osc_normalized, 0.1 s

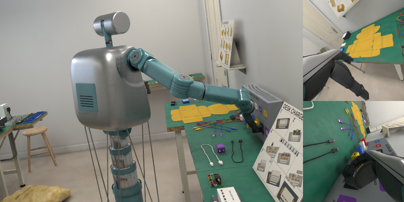R 328 -667 882, 33 -30 -89, 71 70 2, 29, tips 17 25 124, 26 69 126, 8 69 125. L 375 165 1015, 0 0 -100, -100 0 0, 96, tips 15 12 123, 21 -106 124, 4 -106 125. Base. Camera -1152 -1555 1424, 67 72 -20, 70 -69 -15

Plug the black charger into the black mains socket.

[0.000, 0.000, 0.000, 0.000, 0.000, 0.000, 0.56, -0.006, -0.088, 0.019, 0.012, 0.050, 0.013, 0.006, 0.044, 0.013, 0.000, 0.000, 0.000, 0.000, 0.000, 0.000, -1.00, 0.000, 0.000, 0.000, 0.000, 0.000, 0.000, 0.000, 0.000, 0.000, 0.000, 0.000, 0.000]
